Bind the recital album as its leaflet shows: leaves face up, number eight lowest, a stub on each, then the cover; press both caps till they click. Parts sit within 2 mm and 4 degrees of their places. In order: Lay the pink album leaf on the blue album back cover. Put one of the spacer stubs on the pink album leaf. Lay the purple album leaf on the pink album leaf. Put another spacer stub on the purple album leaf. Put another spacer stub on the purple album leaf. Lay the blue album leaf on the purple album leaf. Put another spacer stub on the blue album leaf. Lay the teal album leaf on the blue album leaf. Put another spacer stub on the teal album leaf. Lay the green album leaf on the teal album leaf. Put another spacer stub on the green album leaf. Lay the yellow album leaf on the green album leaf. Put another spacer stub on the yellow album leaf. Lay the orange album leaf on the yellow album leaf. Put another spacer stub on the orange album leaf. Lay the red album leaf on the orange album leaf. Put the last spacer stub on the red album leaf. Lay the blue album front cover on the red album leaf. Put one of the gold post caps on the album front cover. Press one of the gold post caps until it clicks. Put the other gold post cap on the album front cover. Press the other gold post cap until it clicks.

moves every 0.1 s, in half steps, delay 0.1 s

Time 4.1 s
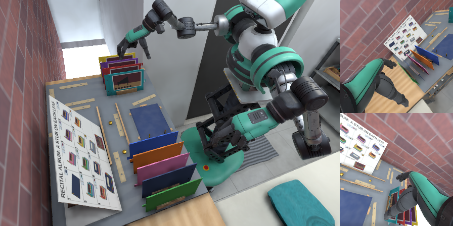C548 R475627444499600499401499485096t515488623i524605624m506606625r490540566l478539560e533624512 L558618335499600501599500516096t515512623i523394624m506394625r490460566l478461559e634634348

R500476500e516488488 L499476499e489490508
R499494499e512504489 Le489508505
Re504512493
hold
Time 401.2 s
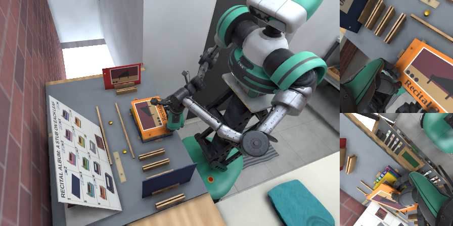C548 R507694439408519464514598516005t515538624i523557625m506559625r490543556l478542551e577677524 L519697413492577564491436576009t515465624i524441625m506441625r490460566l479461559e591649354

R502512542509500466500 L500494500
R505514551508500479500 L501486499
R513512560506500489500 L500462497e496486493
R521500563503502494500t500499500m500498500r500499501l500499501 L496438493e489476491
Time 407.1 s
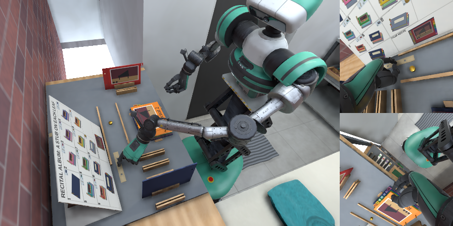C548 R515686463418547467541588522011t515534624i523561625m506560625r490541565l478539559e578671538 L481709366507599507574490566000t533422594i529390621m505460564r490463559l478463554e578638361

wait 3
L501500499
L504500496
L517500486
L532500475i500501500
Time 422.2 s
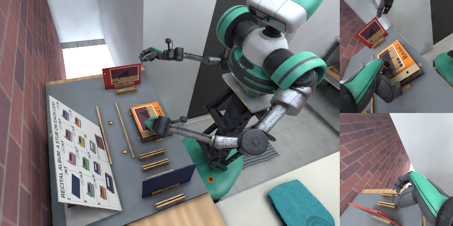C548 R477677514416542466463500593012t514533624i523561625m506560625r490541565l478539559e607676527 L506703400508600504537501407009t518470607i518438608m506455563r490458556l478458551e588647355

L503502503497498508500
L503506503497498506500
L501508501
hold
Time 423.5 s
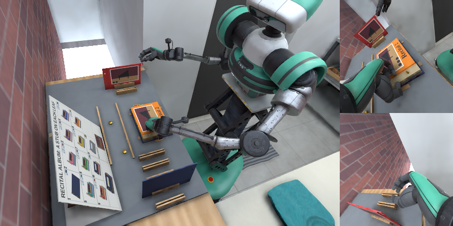C548 R477677514416542466463500593012t514533624i523561625m506560625r490541565l478539559e607676527 L506705400504600502538500408010t518471607i518437608m506455563r490458556l478458551e590648354

Lt499504500i499494500m500501507r500501506
Lm500501507r500501505l501502506
L500494500m500500506
L500474500m500500504r500499504l500500503
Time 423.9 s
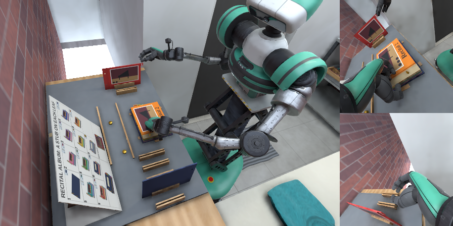C548 R477677514416542466463500593012t514533624i523561625m506560625r490541565l478539559e607676527 L506705400504600502538500408017t517476607i517431608m506457571r490460561l478460556e590648354

L500448500l500500502
L501430499r500500502
L501422499m500500501r500500502
L500428500l501500501
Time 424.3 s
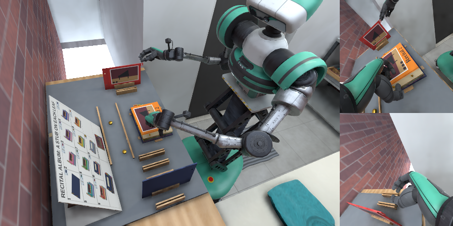C548 R477677514416542466463500593012t514533624i523561625m506560625r490541565l478539559e607676527 L506694400504600502539501408018t517476607i517430608m506456574r490459565l478461558e590645352

L500444500r500500501
L500468500
L500488500
hold
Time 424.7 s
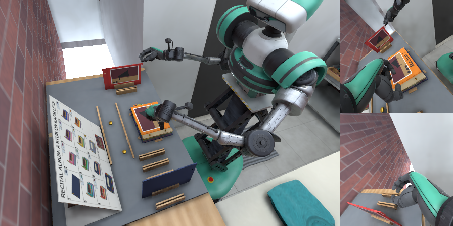C548 R477677514416542466463500593012t514533624i523561625m506560625r490541565l478539559e607676527 L506684400504600502539500408018t517476607i517430608m506457574r490459566l479461559e589641350

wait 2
Lt500500501i500499502m500500501
Lt501505508i500492510m499499511
Lt501518516i501478517m498490532
Lt500529515i504470513m499461546
Lt501528507i505478505m501441536
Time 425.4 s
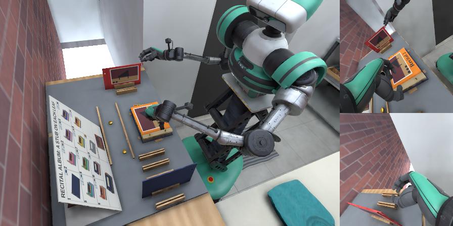C548 R477677514416542466463500593012t514533624i523561625m506560625r490541565l478539559e607676527 L506684400504600502538500408031t518483617i517419620m506456590r490459566l479461559e589641350

Lt498517500i506491500m502457516
Lt498508498i504496499m502475501
Li502497499m500490499
hold
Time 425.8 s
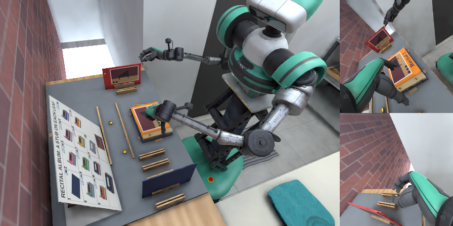C548 R477677514416542466463500593012t514533624i523561625m506560625r490541565l478539559e607676527 L506684400504600502538501408096t516511623i523396625m506400626r490459566l479461559e589641350

R501498499t501496500i500504500m500504500 L510496496496504507500t499493501i500507501m500507500
R503496497 L527494485488510517500t499488501i500512501m500512500e535496470
R506496494m500503501 L547494474481516529500t500487501i500511500m500512500
R509496495t500499500i500501501 L566494468474524539500t500488500i500506499m500511500
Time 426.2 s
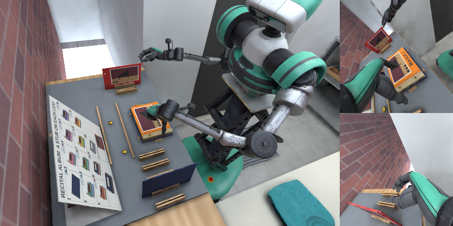C548 R477677514416542466463500593018t515530624i523564625m506563625r490541565l478539559e607676527 L508683399498600498535499406088t515505624i524403627m506402625r490459566l479461559e592641347

R510496493 L573496466469530546500t500487500i500507499m500512500
R510496493e507494510 L569496470468530547500t500487500i500511500m500512500
R509496492e504492518 L559498477468530547500t500488500i500511500m500512500
R510496490e505492517 L551502484466532546500t500490500i500512500m500512500
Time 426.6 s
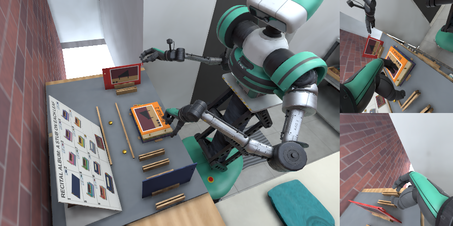C548 R479677512416542466463500593020t515529624i523565626m506564626r490541565l478539559e609675528 L521682391463591480518486403058t515489624i524414625m506417626r490459566l479461559e613638335

R512496489501498499500 L543504492465532544500t500491500i500512500m500512500
R513496488 L534506501464532543500t500491500i500511500m500505500
R514496486499500499500 L522506509461532543500t500498500i500506500m500504500
R513496485 L511508520459530542500t500497500i500503500
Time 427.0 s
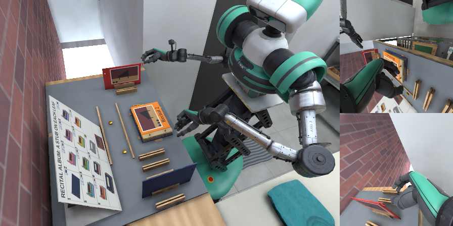C548 R482677510416543466462500593020t515529624i523565626m506564626r490541565l478539559e610674530 L529682389429565472504464407032t515477624i524430626m506431626r490459566l479461559e629634331

R509496483e507500496 L501508533458528540500t500498499i500502499m500503499
R507496482e500498503 L492508541454524539500t500499500i500501500m500501500
R505498482e496500501 L483508549448518536500t500499500
R500498483 L475506557445510536500m500499500
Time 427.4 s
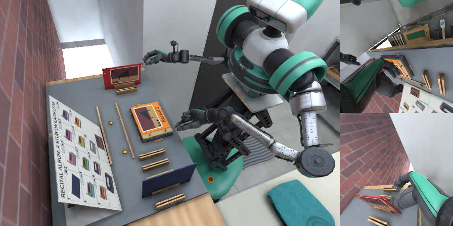C548 R484676506416543466462500593020t515529624i523565626m506564626r490541565l478539559e611674529 L529683395409531474500436423026t515474624i524433625m506433625r490459566l479461559e631640333

R498498483 L470502562444502534500
R496498484e492500500 L469500563443496530500
R496500487e490498507 L470498564441488528500
R497502491e493500501 L470496564441482528500
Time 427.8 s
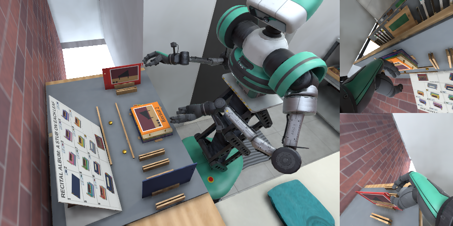C548 R484676502416543466463500593020t515529624i523565626m506564626r490541565l478539559e609674528 L523683408404496472516412455026t515474624i524433626m506432625r490459566l479461559e620657345

R496502493e497504494 L473494562443478527500
R496500493e497504494 L475492557447476526500
R496498496501500501500e499502496 L479492548456478523500
R497498497e499502496 L485492536466482516500
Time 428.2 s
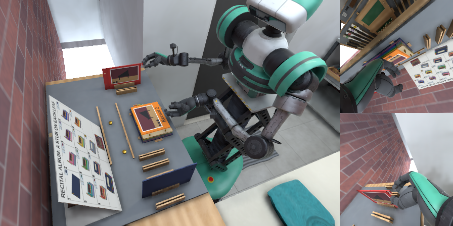C548 R483677500416543466462501593020t515529624i523565626m506564626r490541565l478539559e608675528 L517681421413464467539408499026t515474624i524433626m506432625r490459566l479461559e607669367

R497498497e500500497 L491494522479488509500
hold
hold
hold
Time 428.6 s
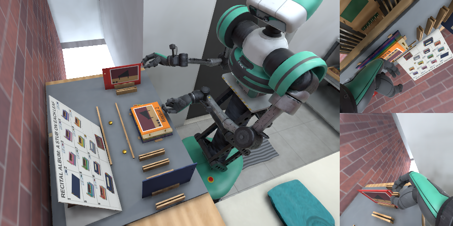C548 R482677500416542466463500593020t515529624i523565626m506564626r490541565l478539559e607675528 L515680427419451467546413519026t515474624i524433626m506432625r490459566l479461559e601671377

hold
hold
R486506494
R472512488
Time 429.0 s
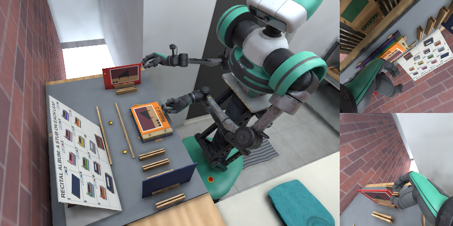C548 R482677500416542466463500593020t515529624i523565626m506564626r490541565l478539559e607675528 L515680426419451467545413518026t515474624i524433626m506432625r490459566l479461559e601671377

R465514484
R466514485e468512487
R469512488e471508489
R475510491e476506490
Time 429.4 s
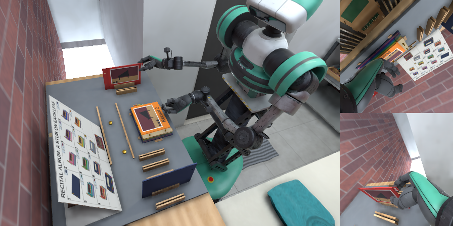C548 R475681497416542466463500593020t515529624i523565626m506564626r490541565l478539559e601678524 L515680426419451467545413518026t515474624i524433626m506432625r490459566l479461559e601671377

R486504494e487502493
Re497502497
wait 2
Rt500503500i500496500m500497500
R500498500t500505500i500494500m500495500
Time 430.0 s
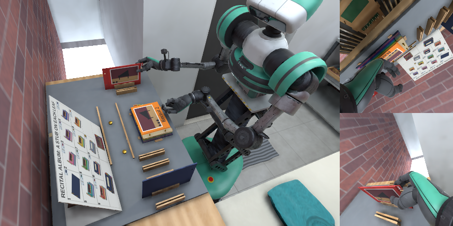C548 R472682496416542466463500593020t515529624i523565626m506564626r490541565l478539559e598679523 L515680426419451467545413518026t515474624i524433626m506432625r490459566l479461559e601671377

Ri500493499m500494499
Rt500504500i500493499m500494499
Rt500504500i500494500m500495500
Rt500504500m500496500
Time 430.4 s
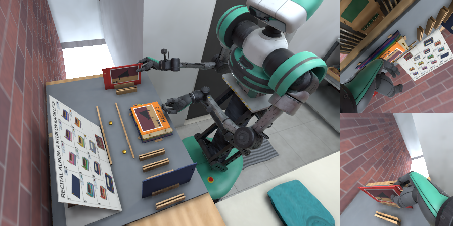C548 R472682496416542466463500593008t515534624i524557625m506557625r490541565l478539559e598679523 L515680426419451467545413518026t515474624i524433626m506432625r490459566l479461559e601671377

Rt500504500i500495500m500496500
Rt500501500i500497500m500498500
Rt501509497i499495498m500497498r500500499l500500499
Rt502519493i497492496m500493496r500500497l501500497
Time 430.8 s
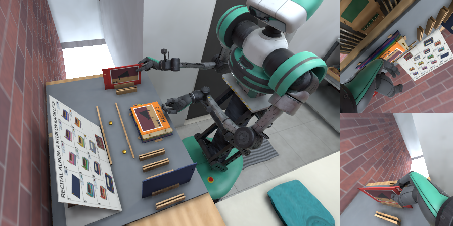C548 R472682496416542466463500593002t515536625i524553626m506554626r490541565l478539559e598679523 L515680426419451467545413518026t515474624i524433626m506432625r490459566l479461559e601671377

Rt503525489i497489494m499490494
Ri497488494r500500497l501501497
Ri497487494m499489494r500500497
Rt503523490i497487495l500500498
Rr500500497l500500498
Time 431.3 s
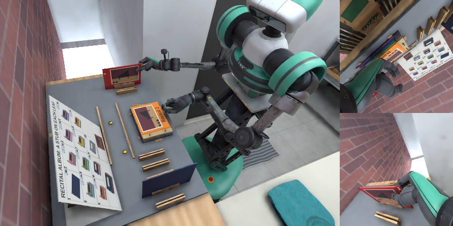C548 R472682496416542466463500593000t515539624i523552625m506553625r490541561l479540555e598679523 L515680426419451467545413518026t515474624i524433626m506432625r490459566l479461559e601671377

R500492500
R500470500r500501497l500501498
R500442500
R500422500e477498505
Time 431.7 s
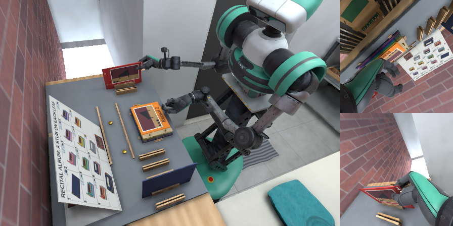C548 R472678496416542466463500593000t516539624i524552626m506553624r490541558l478541553e597679523 L515680426419451467545413518026t515474624i524433626m506432625r490459566l479461559e601671377

R500412497497498500500i496487494r500501499l500501498e469498508
R499418476492486497500e464496512
R498432452482470493500e463494516
R497460428476456487500r499501499e463492522
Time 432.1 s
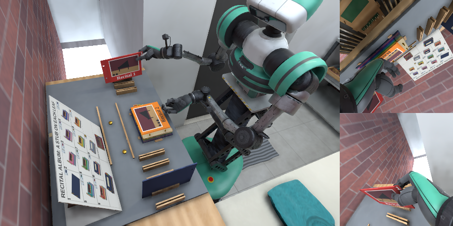C548 R472661492420542458456505590000t515539624i524552625m506553624r490542556l478542551e590678525 L515680426419451467545413518026t515474624i524433626m506432625r490459566l479461559e601671377

R496488412474446481500e461488526
R496502407474440475500e451484527
R498502405478440471500e439478523
R498500408482440467500e425476514
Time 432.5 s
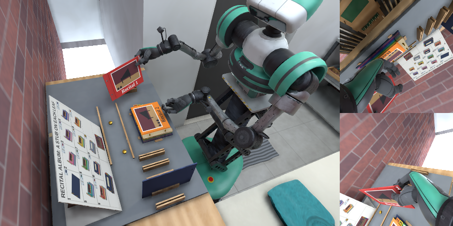C548 R473659471450542424428529563000t515539624i524552625m506553624r489543556l478542551e580676529 L515680426419451467545413518026t515474624i524433626m506432625r490459566l479461559e601671377

R498496411484440466500e414472499
R498494414487442463500
R499492415490444460500
R499492418492444457500
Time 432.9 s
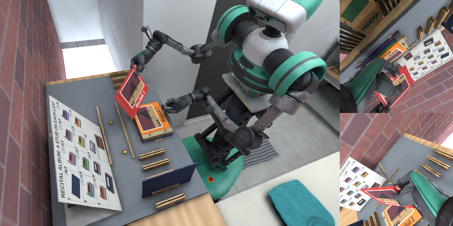C548 R474658451499539408420555525000t515539624i524552625m506553624r489543556l478542551e561670528 L515680426419451467545413518026t515474624i524433626m506432625r490459566l479461559e601671377

R500492419494446456500
R502492421494448456500
R504494427492452457500
R504496444495462466500
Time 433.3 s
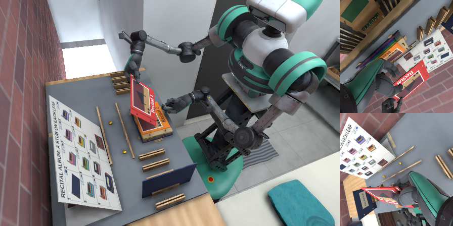C548 R477657434546527416439579492000t515539624i524552625m506553624r489543556l478542551e541660515 L515680426419451467545413518026t515474624i524433626m506432625r490459566l479461559e601671377

R502498462498476477500
R502498482497488489500
Rt503524489m499490495
hold
